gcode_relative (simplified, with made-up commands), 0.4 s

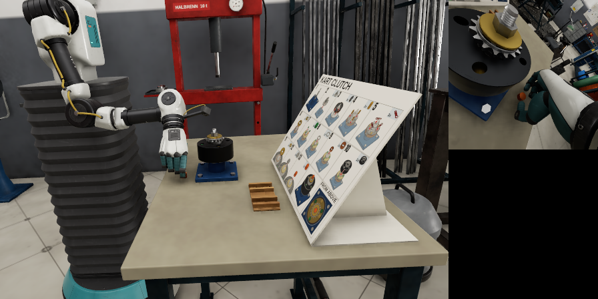R 436 -419 856, -1 0 -100, 15 -99 0, 16, tips 17 25 107, 17 69 108, 6 43 74, -10 40 66, -21 39 60. Base. Camera 577 -1162 1185, -2 95 -32, 100 0 -5

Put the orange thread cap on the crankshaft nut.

G91 G1 X0.2 Y0.3 Z-5.5 A0.0 B0.0 C0.0 S15.9
